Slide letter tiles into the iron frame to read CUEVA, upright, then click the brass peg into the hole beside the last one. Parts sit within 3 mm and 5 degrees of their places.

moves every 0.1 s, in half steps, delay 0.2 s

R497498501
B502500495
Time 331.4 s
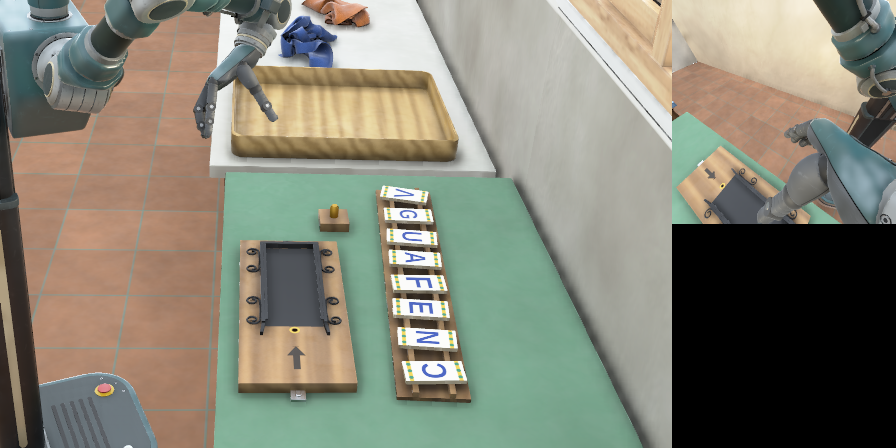C531 R469681638530578446407512465096t515488623i521606624m504606625r487607622l472604602e439613612

B508500482
R497500501 B515499464
B523498448
B528497437
B531496430
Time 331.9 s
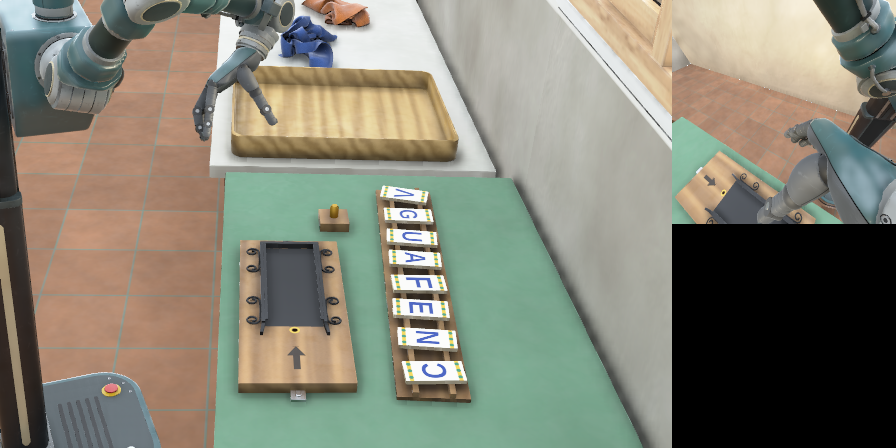C531 R469681633527578444405512471096t515488623i521606624m504606625r487607622l472604602e438613610

B530496430
B528497434
B524498445
B518498458
B510499476
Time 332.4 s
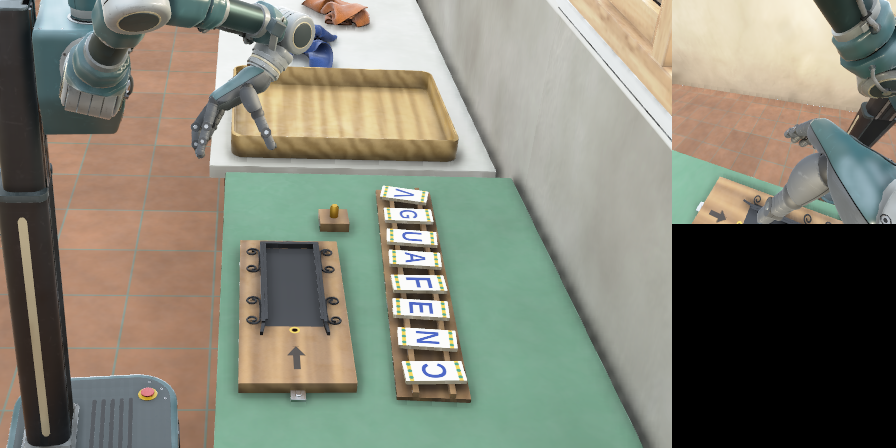C531 R469681613513579439401512495096t515488623i521606624m504606625r487607622l472604602e432613598

hold
hold
hold
hold
hold
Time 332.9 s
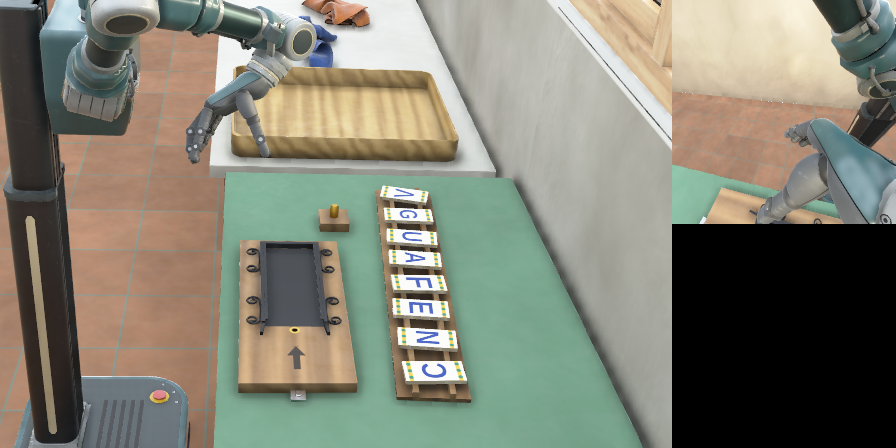C531 R467681609509578439401512501096t515488623i521606624m504606625r487607622l472604602e430613595

R499500502
hold
hold
Rm500499500
Ri498500500m500488501r500494501l500499500
Ri496500500m500457488r500467498l502482507
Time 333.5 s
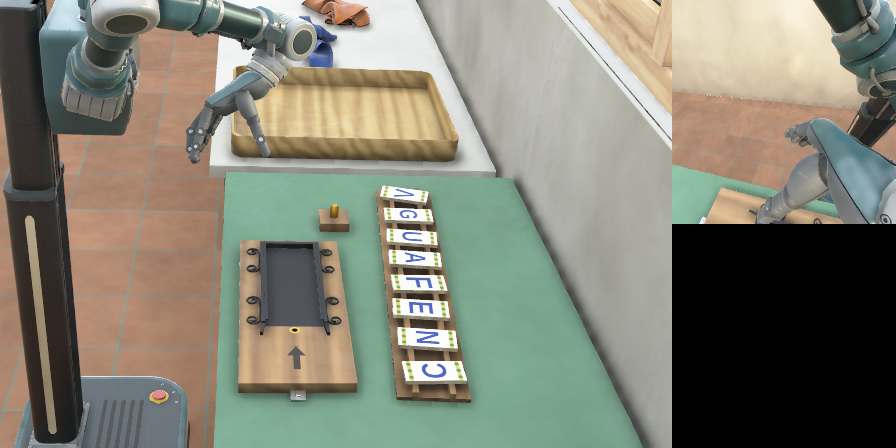C531 R467681609509578439401512501096t515488623i521606624m504606625r487607622l472604602e430613595

Ri495500500m502442464r502439474l505451500
Rm502457455r502446453l507438474
Ri498500500m502481466r504471452l505458454
Rr502493474
Rm500498493r500499492l501500481
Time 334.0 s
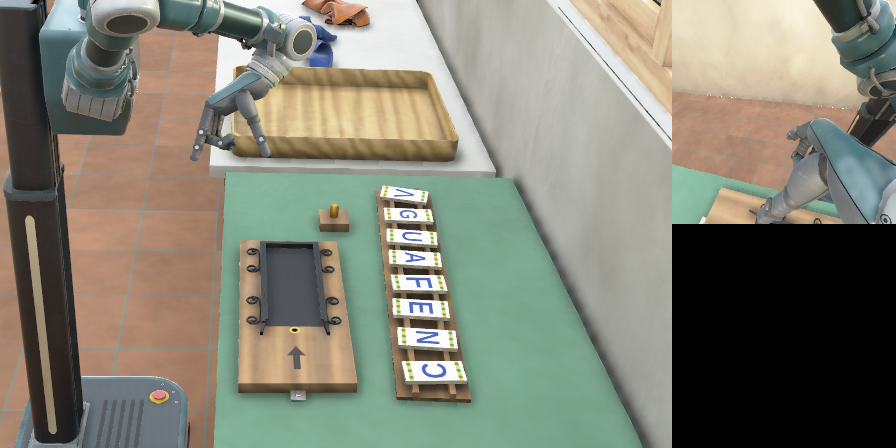C531 R467681609509578439401512501072t515488623i516604624m506546586r490542586l477543591e430613595

Rm500500496r500500495l501500493
hold
R497502501503502499500
R496506501506508494500e490504492
R496512501510514489500
